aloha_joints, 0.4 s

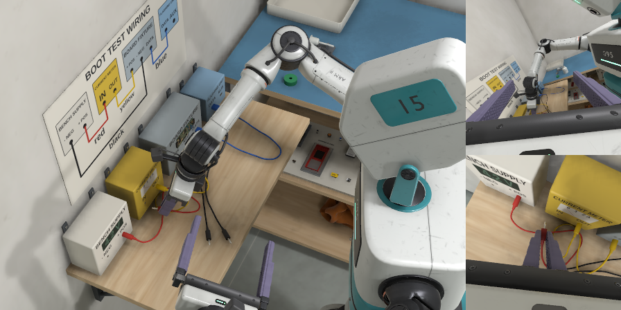R joints 114 27 -123 95 -93 58 71, 584 -149 69, 40 -2 -92, -5 -100 0, 12. L joints 48 42 0 107 -49 84 -48, 378 145 402, -5 -100 -7, -95 7 -32, 128. Torso joints 335. Camera 279 836 1427, 9 -65 -75, -99 -12 -1
[0.833, 0.727, 0.005, 1.871, -0.853, 1.464, -0.833, 1.00, 1.985, 0.480, -2.153, 1.654, -1.625, 1.008, 1.232, 0.09, 0.335]

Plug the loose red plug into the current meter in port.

[0.832, 0.726, 0.005, 1.871, -0.853, 1.463, -0.833, 1.00, 1.957, 0.426, -2.179, 1.589, -1.639, 1.057, 1.453, 0.00, 0.336]
